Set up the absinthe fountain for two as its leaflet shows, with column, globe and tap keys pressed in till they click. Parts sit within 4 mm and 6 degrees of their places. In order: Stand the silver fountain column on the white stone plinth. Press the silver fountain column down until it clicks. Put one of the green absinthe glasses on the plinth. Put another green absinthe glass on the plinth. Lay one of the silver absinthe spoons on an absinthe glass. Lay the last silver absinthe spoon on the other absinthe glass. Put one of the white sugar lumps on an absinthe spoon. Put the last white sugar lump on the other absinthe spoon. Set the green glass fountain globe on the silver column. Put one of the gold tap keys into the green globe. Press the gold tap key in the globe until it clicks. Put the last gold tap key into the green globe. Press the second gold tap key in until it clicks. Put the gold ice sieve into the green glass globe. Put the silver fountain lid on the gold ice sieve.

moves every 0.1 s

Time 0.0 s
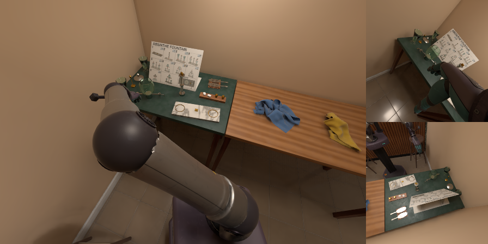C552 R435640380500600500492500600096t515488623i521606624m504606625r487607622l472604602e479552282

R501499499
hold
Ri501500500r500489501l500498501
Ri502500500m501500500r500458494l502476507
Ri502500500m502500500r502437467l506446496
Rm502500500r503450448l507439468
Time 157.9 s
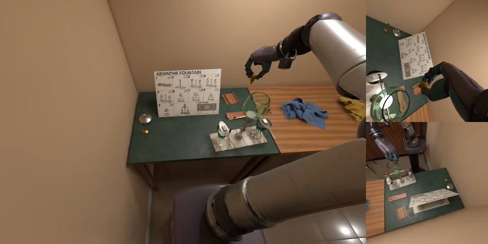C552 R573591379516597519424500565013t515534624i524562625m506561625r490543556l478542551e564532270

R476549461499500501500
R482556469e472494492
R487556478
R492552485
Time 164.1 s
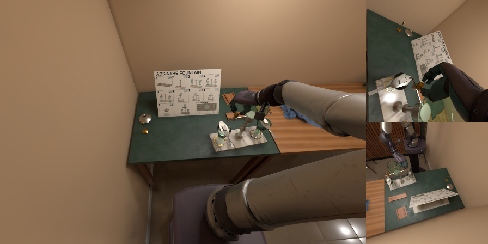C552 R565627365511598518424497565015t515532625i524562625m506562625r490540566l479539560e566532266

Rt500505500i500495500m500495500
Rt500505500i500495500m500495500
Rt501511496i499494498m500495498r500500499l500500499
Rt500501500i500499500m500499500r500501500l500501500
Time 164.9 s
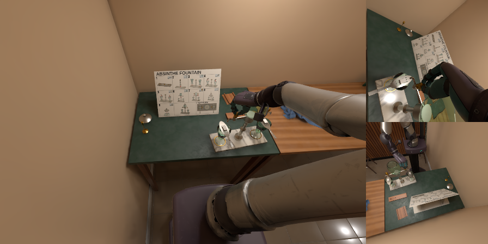C552 R565628365511598518424496565003t515537625i524556625m506555625r490541566l478539560e567533267

R501514499
R502516499t500501500
R502517499
Rm500502502
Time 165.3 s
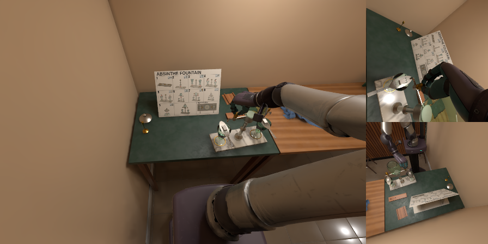C552 R565629366511597520424495565004t514536625i523555625m506554624r490540566l478539560e569533268

Ri501501500
Rt501503499m501502503
Rm501502503
hold
Rt501506499i499498500m500500501l500500499
Rt501508498i499497499m500499500r500501498l501500498
R502510498t500504499i499499500r500500499l500500499
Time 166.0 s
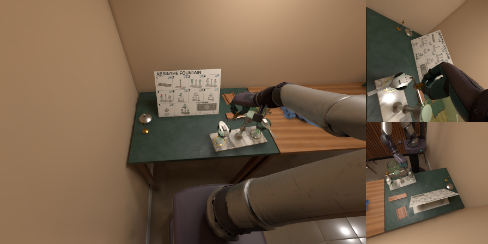C552 R565629366511597520424496565004t515537624i524556625m506556624r490540566l478539559e568533268

R502502499t500499500i501500500m501500500r500500501l500500501
R498493499t500497500i500502500m500502500
R493484500499499500500t500494500i500504500m500504500r500500501
R480481502499498500500t500489500i501511500m500510500
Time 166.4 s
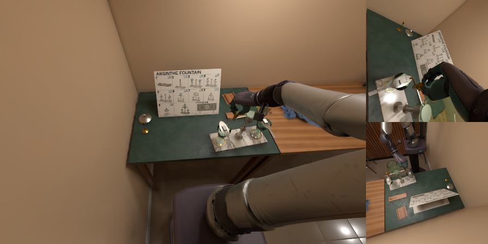C552 R564628365511598518424497565007t515536624i524558625m506557624r490540566l478539560e565532266

R463488505499497500500t500490500i500510500m500510501
R448500507499494501500
R440508509498491501500
R437513509497489502500
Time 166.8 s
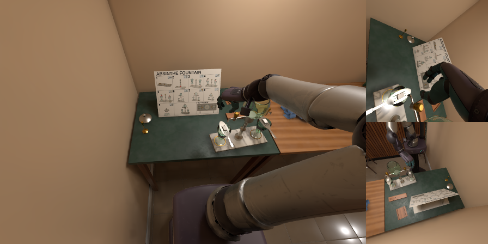C552 R548625367509598517420497559028t515525624i524569625m506568625r490540566l478539560e561531269

R436515510497488502500
R436517510497487502500
R436517510497487501500m501501500
R436518509497487501500
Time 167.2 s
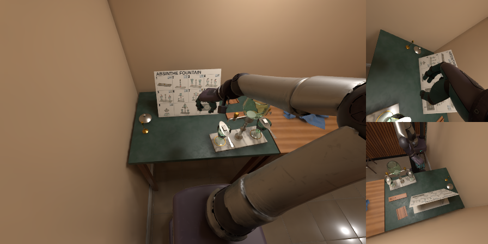C552 R525631371505599514411498546029t515525624i524569625m506568625r490540566l478539560e566534281

R436519509497487501500
R436519509497487501500
R436520509497487501500
R436520508497487501500
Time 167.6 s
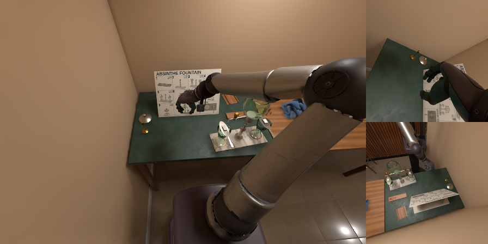C553 R502638374502599510405499531029t515525624i524569625m507569625r490540566l478539560e564539299

R437520508497487501500
R437520508498487501500
R437521509498487501500
R437522509497487501500
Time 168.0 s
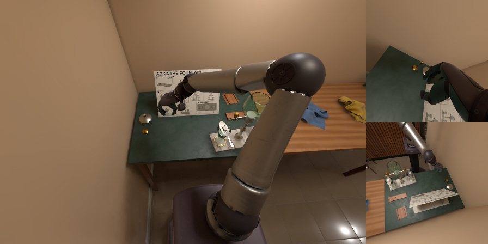C553 R479646378500600506401499516029t515525624i524569625m507569625r490540566l478539560e557547317

R438523509497487500500
R439524508497487500500
R440525508498488500500
R445525507498490500500
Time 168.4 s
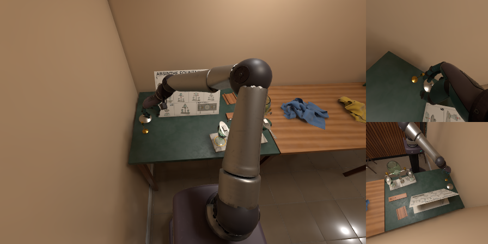C553 R457654381500600502400500499029t515525624i524569625m507569625r490540566l478539560e543559333

R453524506499493500500
R464520504499495500500
R476517503
R486513502
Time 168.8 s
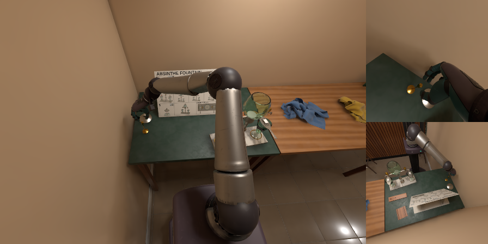C553 R443662383501600500400501492029t515525624i524569625m507569625r490540566l478539560e531570340

R493509500
R497505500
R500502499
hold
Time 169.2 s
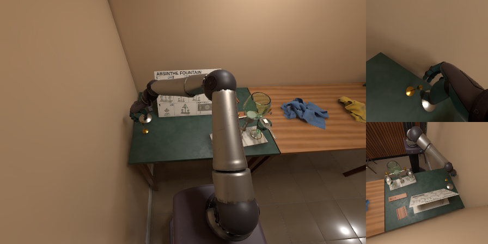C553 R440665383500600500400500492029t515525624i524569625m507569625r490540566l478539560e529572341

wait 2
R501499499
R501500499
R502505499500499500500
R502511499
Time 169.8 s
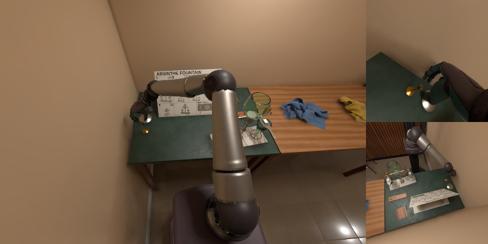C553 R440666383500600500400500491029t515525624i524569625m507569625r490540566l478539560e529572341

R502515500
R502515500500500501500
R502513499
R502509499
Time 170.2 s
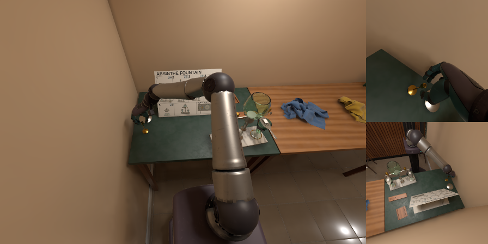C553 R441672383500600500400500491029t515525624i524569625m507569625r490540566l478539560e530576343

R501505499
hold
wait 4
R502499499
hold
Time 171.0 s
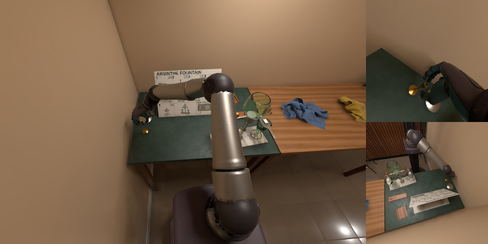C553 R441673383500600500400500491029t515525624i524569625m507569625r490540566l478539560e529577343

hold
hold
Rt500504500i499496500m500495500
hold
Rt500504500i500495500m500495500
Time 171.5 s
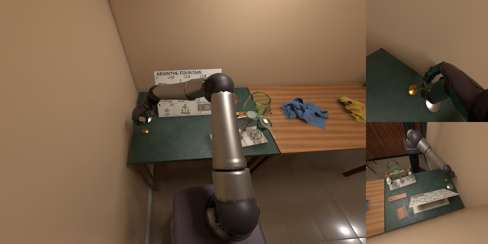C553 R441673383500600500400500491023t515527624i524566625m507565625r490540566l478539560e530577343

Rt500504500i500496500m500495500
Ri500496500m500495500
Rt500503500i500495500m500495500
Rt500503500i500495500m500495500
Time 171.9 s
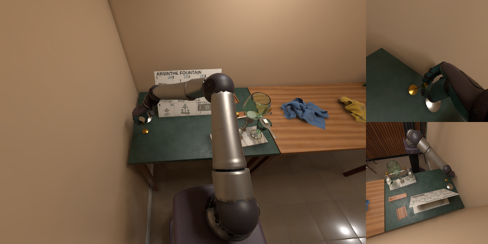C553 R441673383500600500400500491013t515532624i524560625m507559625r490540566l478539560e530577343

Rt500504500i500495500m500495500
Rt500504500i500495500m500495500
Rt500499500i500495500
Rt500504499i499498499m499498499r500500499l501500499
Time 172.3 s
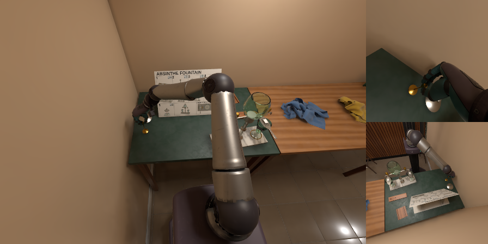C553 R441673383500600500400500491008t515532625i524555626m507555626r490540566l478539560e530577343

Rt501511497i499497498m499496497r500500497l501500497
Rt502516495i499496498m499495497
Rr500500497l501500497
R501498499i498492497m500494497r500500497l501500497
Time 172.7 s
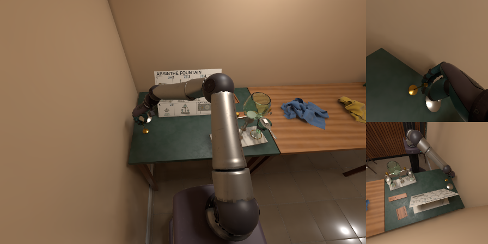C553 R441673383500600500400500491005t516536624i524557626m506554625r490540563l479539556e530577343

Rt501512496i498491497r500500497
Rr500500497l500500498
Rt500512496r500500497l500500498
hold
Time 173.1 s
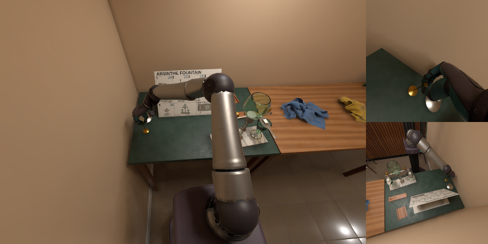C553 R441673383500600500400500491004t516536624i524556626m506554625r491540559l479539554e530577343

R501497499r499501498l500501498
R501495499
R502491499
R503486498r500501499l500501499
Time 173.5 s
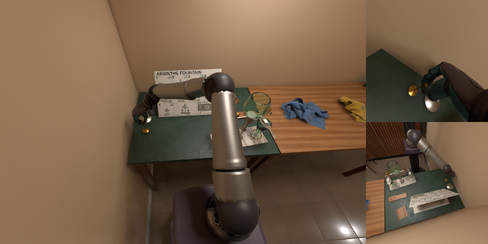C553 R441671383500600500400500491004t515536624i524556626m506554625r490540558l479540552e530576343

R507480498500501500500
R512474498
R520469497500502500500m499494498r500501499l500501499
R527465497500504500500
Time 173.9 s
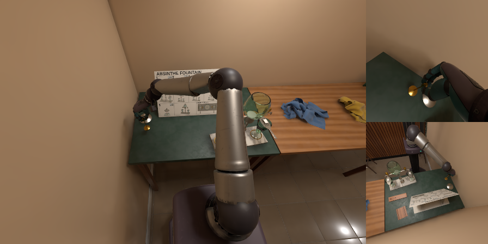C553 R446662383500600500400500493004t515536624i524556626m506554625r490542556l478542551e533570340

R536462496500506500500
R542459495500508500500r500502499
R547458494500510500500
R551458494500512500500
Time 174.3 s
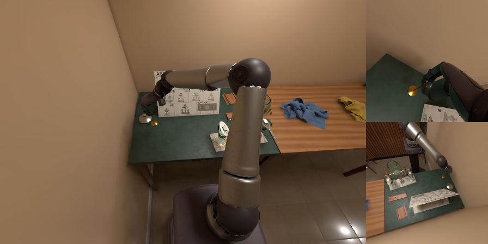C553 R460648381499600501400499504004t515536624i524556626m506553625r490543555l478542551e544557331

R553458494499512500500
R554459494499513500500
R554460494499513500500e520468454
R554460494500513500500
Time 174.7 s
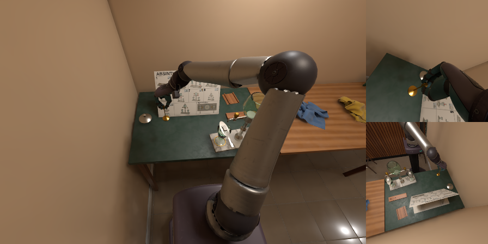C553 R479633380499600500402499520004t515536624i524556626m506553625r490543555l478542551e554545315

R555460494500512499500t500512496i497491496m500496498
R555461494500512499500
R555462494499513500500
R555463493499513500500
